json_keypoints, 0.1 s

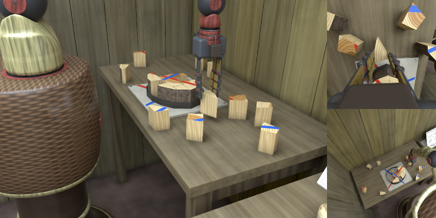R 553 -18 102, 0 0 -100, -98 -19 0, 39. Base. Camera 258 -904 497, 15 88 -44, 98 -17 -1
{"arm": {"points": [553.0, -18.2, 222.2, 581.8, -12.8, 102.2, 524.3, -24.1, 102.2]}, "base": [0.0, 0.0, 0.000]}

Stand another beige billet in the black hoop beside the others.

{"arm": {"points": [554.8, -1.7, 270.0, 581.8, 1.4, 150.0, 527.9, -5.5, 150.0]}, "base": [0.1, 0.0, 0.000]}
